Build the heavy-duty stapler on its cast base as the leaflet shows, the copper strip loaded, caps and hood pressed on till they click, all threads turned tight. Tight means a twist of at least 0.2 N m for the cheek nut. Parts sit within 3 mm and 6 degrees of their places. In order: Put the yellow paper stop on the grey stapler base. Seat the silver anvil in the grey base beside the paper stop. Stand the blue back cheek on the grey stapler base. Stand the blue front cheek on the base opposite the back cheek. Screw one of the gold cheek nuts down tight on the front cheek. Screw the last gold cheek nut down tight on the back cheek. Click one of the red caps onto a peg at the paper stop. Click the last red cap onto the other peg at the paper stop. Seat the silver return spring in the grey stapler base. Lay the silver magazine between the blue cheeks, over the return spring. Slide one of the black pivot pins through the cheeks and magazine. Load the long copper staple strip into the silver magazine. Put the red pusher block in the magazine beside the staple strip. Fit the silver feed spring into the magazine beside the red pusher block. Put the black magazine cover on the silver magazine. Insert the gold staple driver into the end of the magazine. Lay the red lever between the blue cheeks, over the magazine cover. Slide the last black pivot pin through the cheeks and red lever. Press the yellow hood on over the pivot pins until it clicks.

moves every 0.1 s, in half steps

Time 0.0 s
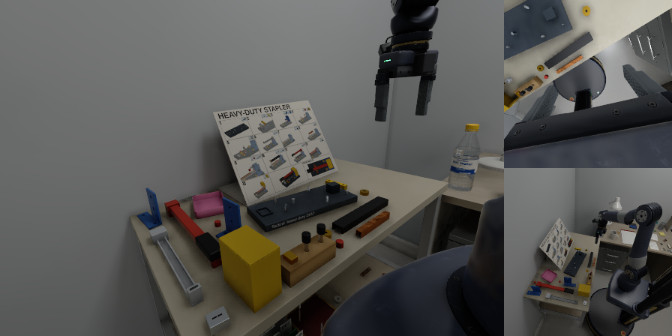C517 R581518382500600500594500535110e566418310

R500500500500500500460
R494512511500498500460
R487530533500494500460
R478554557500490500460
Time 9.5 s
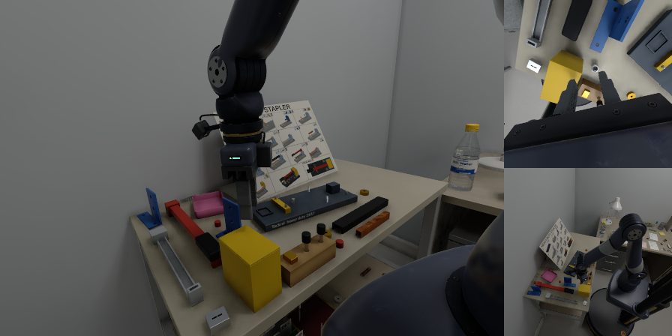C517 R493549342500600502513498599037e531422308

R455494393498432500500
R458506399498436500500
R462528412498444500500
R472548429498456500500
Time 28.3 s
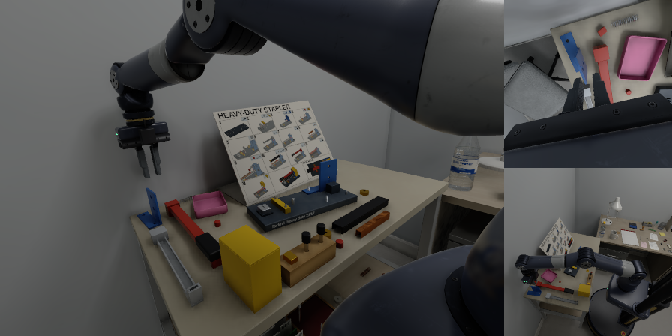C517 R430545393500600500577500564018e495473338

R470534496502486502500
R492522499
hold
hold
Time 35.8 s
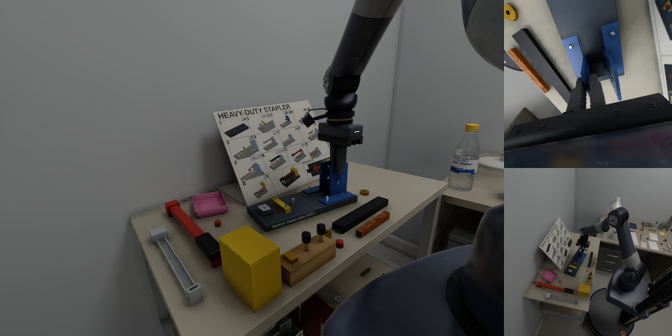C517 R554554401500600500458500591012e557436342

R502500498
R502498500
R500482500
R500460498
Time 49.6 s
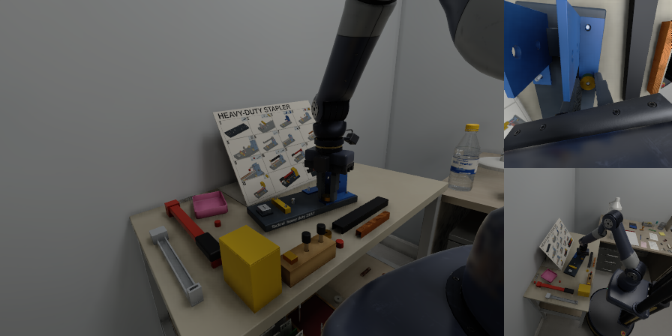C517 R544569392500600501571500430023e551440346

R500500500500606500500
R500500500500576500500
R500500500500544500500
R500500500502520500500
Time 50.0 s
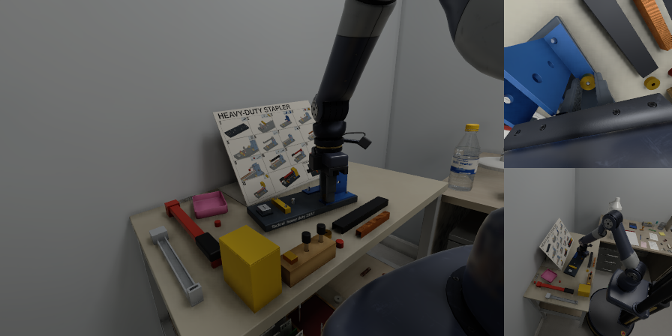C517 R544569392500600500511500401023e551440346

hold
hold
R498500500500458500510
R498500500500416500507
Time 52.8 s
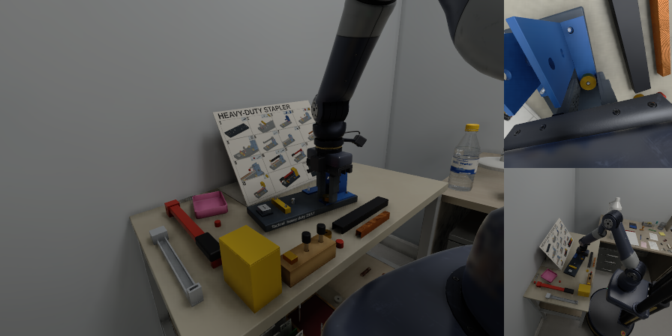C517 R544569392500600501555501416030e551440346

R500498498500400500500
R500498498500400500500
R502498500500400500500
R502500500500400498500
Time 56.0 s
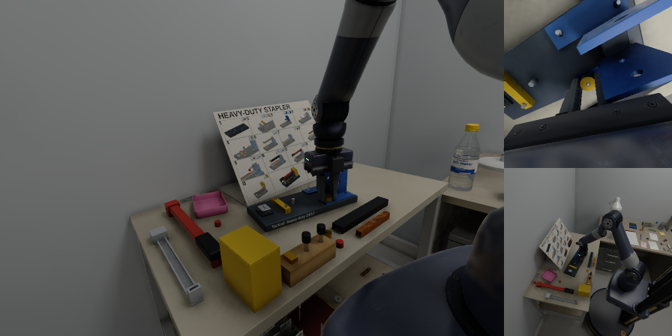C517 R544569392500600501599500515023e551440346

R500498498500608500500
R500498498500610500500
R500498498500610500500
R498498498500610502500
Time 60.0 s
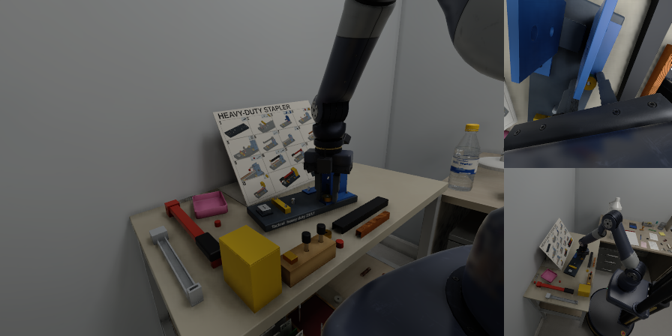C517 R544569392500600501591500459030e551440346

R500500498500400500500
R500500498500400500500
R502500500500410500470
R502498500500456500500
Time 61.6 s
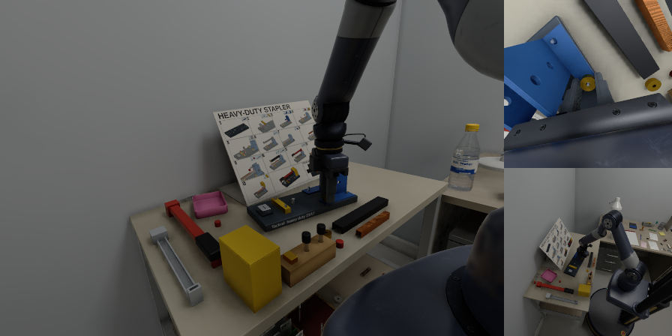C517 R545570392500600501513501401024e551440346

R498498500500426500500
R500498498500404500500
R502498498500400500500
R502500498500400500500
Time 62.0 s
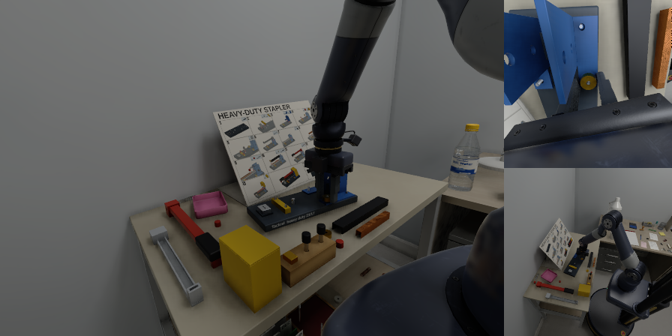C517 R544569392500600501570501429031e551440346

R502500498500402500500
R500498498500400500500
R500498500500400500500
R500500500500400500500
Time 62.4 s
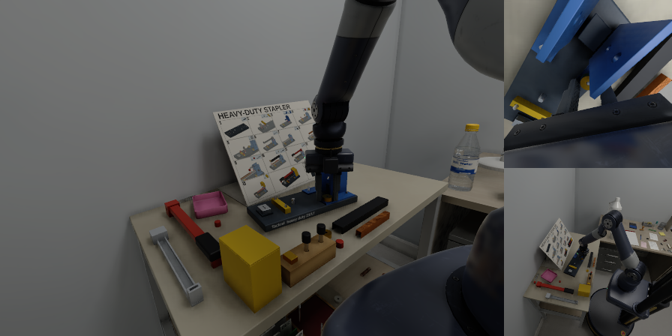C517 R544569392500600501600500496031e551440346

R500500498500410500469
R502498498500454500500
R502498498500508500500
R500498498500560500500
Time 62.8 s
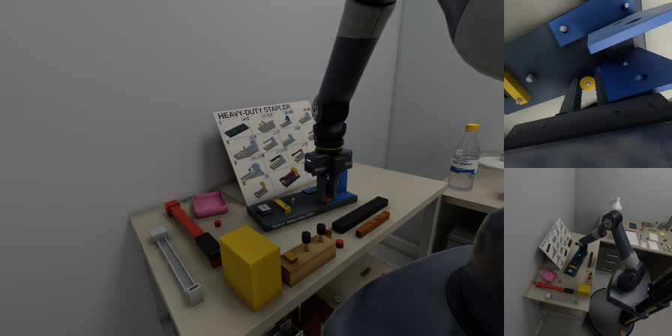C517 R544569392500600501596500529023e551440346

R500498498500594500500
R500498498500608500500
R500498498500610500500
R500498498500610500500
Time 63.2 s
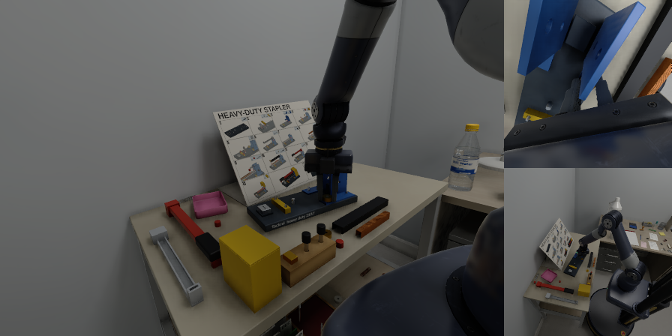C517 R544570392500600501589500455023e551440346

R500498500500610500500
R500498500500612500500
R500498500500606500500
R500498500500576502500
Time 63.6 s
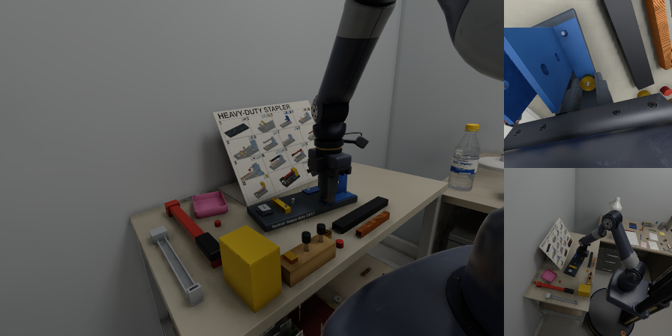C517 R544570392500600501537501407023e551440346

R500498500500542502500
R500498500500518500500
hold
hold
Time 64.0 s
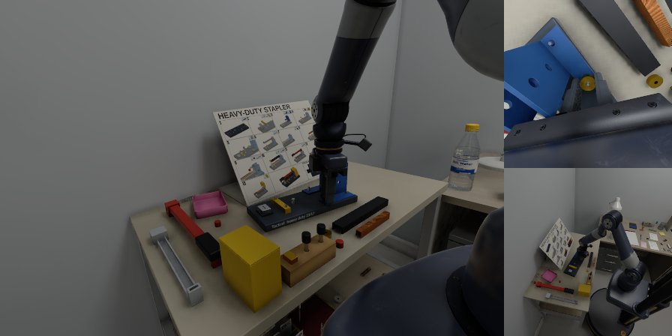C517 R544570392500600500509500400023e551440346

R500498500500458500510
R500498500500416500507
R500498498500402500500
R500498498500402500500
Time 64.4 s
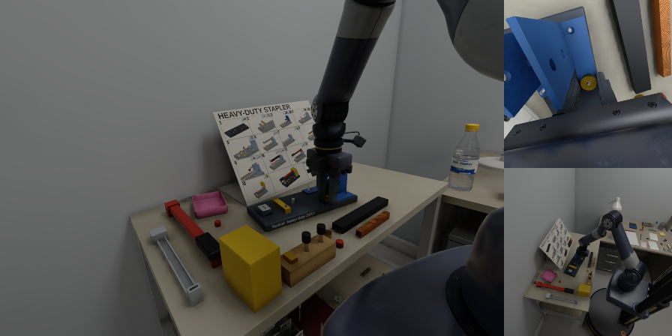C517 R544569392500600501555500416030e551440346

R500498498500400500500
R500500498500400500500
R500500498500402500500
R502500498500402500500
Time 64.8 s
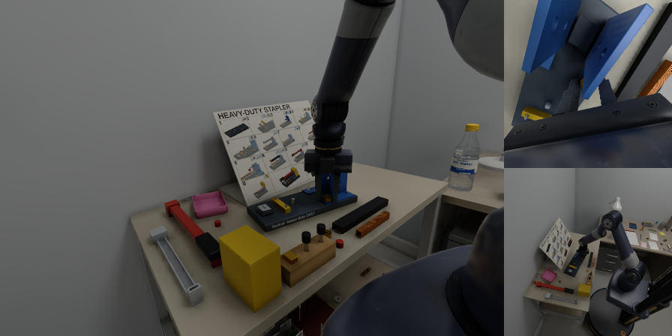C517 R544569392500600501595500468030e551440346

R502498498500400500500
R500498498500408500470
R500498498500454500500
R500500498500508500500
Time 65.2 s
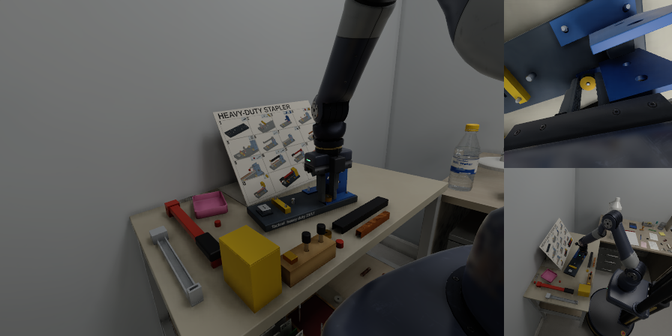C517 R544569392500600500594500534024e551440346

R500500498500558500500
R500500498500594500500
R500500498500608500500
R500500498500610500500
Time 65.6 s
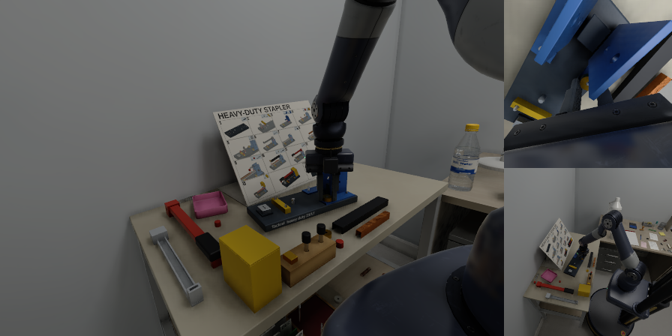C517 R544569392500600501597500475024e551440346

R500500498500610500500
R500498498500612500500
R500498498500610500500
R498498498500604500500
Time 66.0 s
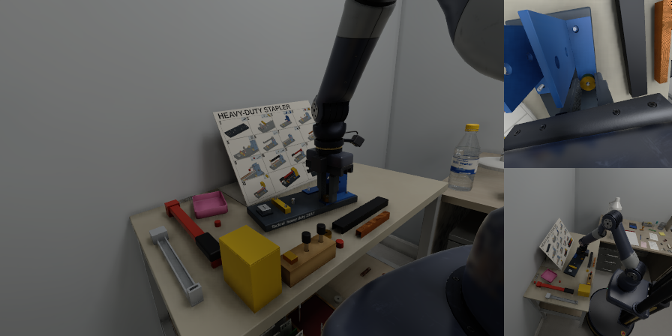C517 R544569392500600501555500416024e551440346

R498498500500576500500
R498498500500536500510
R498498500500478500507
R498498500500426500500
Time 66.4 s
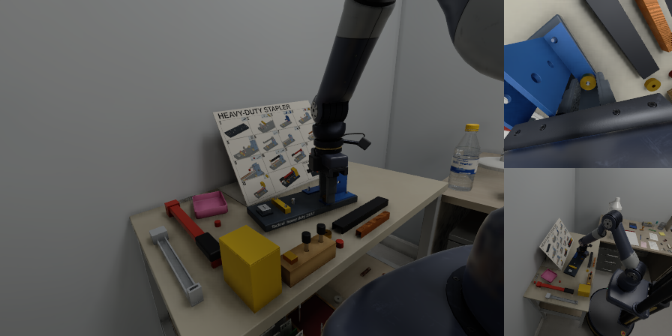C517 R544569392500600501522500402031e551440346

R502500498500404500500
R502500498500400502500
R502498498500402500500
R500498500500400500500
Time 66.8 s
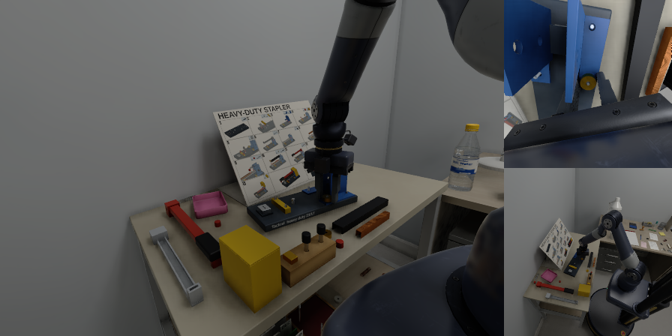C517 R544569392500600501582500442031e551440346

R500498500500400500500
R502500498500400500500
R500500498500400500500
R500498498500410500469
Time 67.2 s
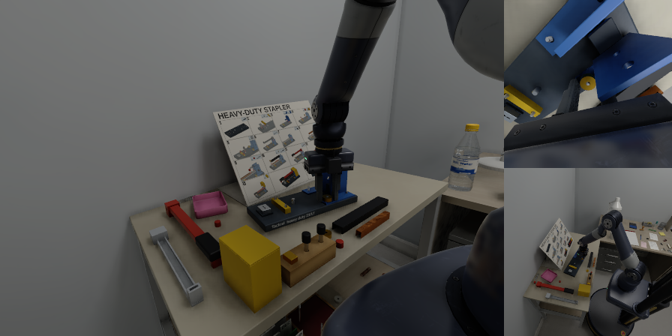C517 R544569392500600500599500514031e551440346

R500498498500454500500
R502498498500508500500
R500500498500560500500
R500500498500594500500
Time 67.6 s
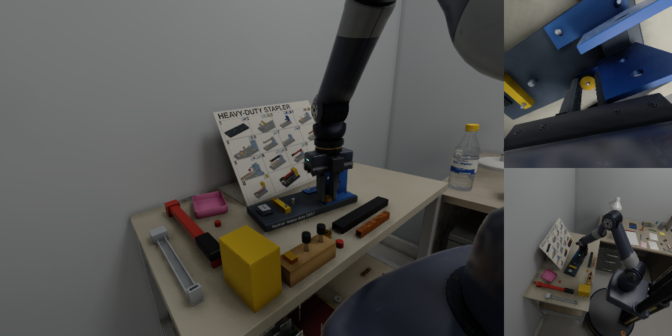C517 R544569392500600501599500515023e551440346

R500500498500608500500
R500500498500612500500
R500500498500612500500
R500500498500610500500
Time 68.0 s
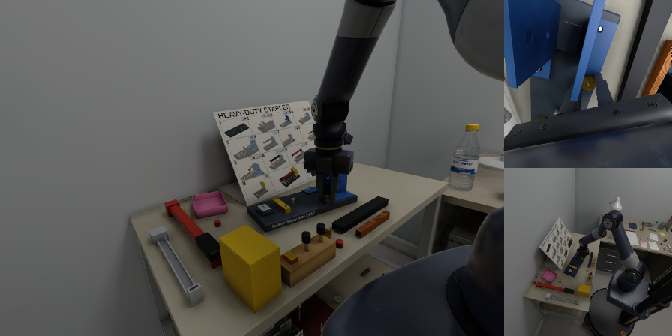C517 R544569392500600501584500446023e551440346

R500500498500608500500
R500500500500604500500
R500498500500576500500
R498498500500536500510
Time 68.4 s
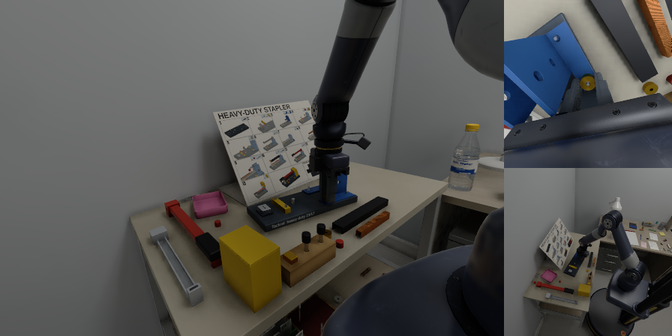C517 R545569392500600501517500401023e551440346

R498498500500478500507
R500498500500426500500
R502500498500404500500
R502500498500402500500
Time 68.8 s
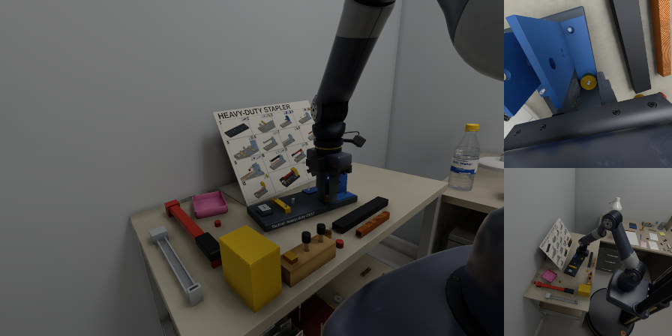C517 R544569392500600501555500416030e551440346

R500500498500400500500
R500498498500400500500
R500498498500400500500
R502498500500400500500
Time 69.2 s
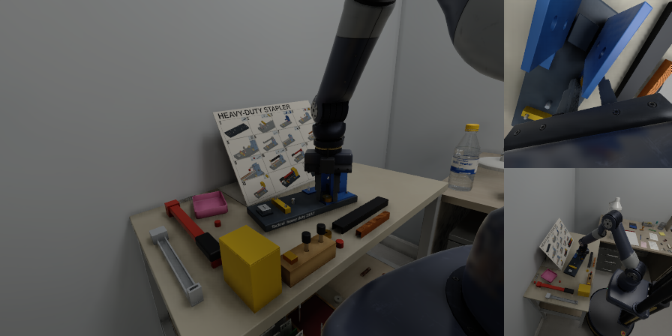C517 R544569392500600501597500477030e551440346

R502500500500400500500
R500500498500410500469
R500498498500454500500
R500498498500508500500
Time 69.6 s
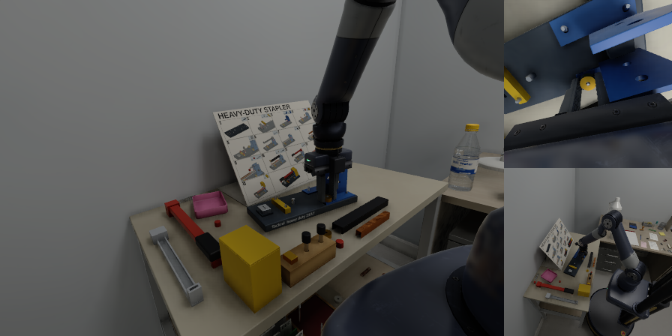C517 R544569392500600501594500534024e551440346

R500498498500558500500
R500498498500594500500
R500498498500608500500
R500498498500610500500
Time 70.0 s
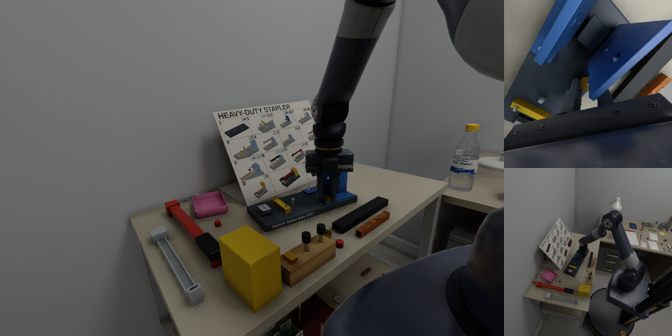C517 R544570392500600501597500475023e551440346

R500498498500612500500
R500498498500610500500
R500498498500608500500
R500498500500604500500
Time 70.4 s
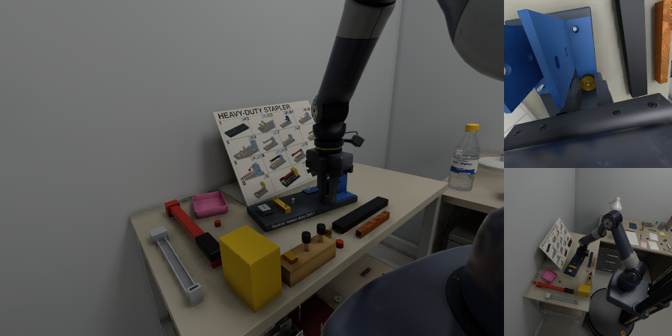C517 R544570392500600500546500411023e551440346

R500498500500576500500
R498498500502542500500
R498498500502520500500
hold
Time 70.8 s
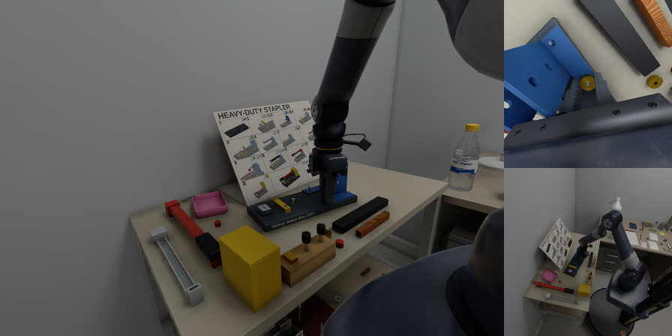C517 R544570392501600501509501400023e551440346

hold
R500498498500500500500
hold
hold
hold
R500498498500500500500
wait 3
R500498498500492500510
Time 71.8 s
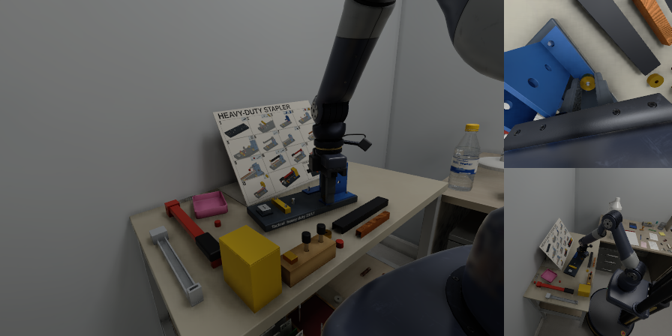C517 R544570392501600501507501400023e551440346

R500498500500456502507
R500498500500418502500
R500498498500402500500
R500498498500402500500
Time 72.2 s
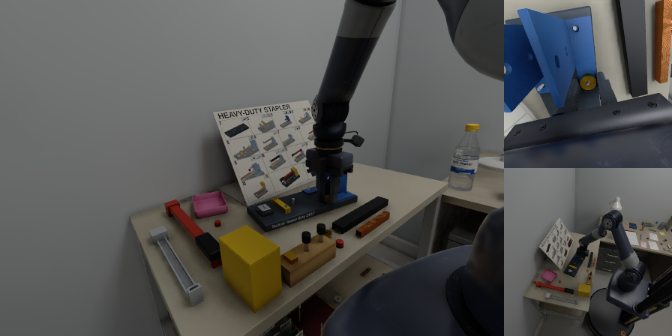C517 R544569392500600501563501422030e551440346

R500498498500400500500
R502500500500402500500
R500500498500400500500
R500500498500400500500
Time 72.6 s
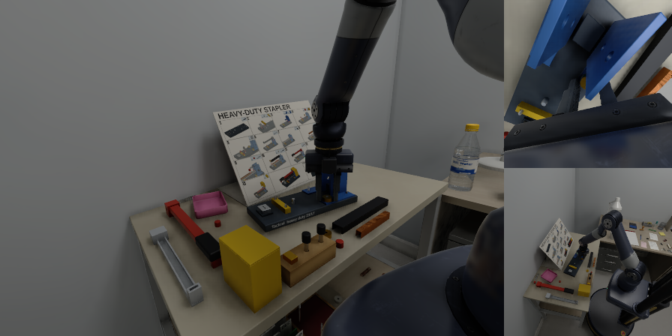C517 R544569392500600500597500477030e551440346

R500498498502402500500
R500498500502410500470
R502498500500454498500
R502500498500508500500
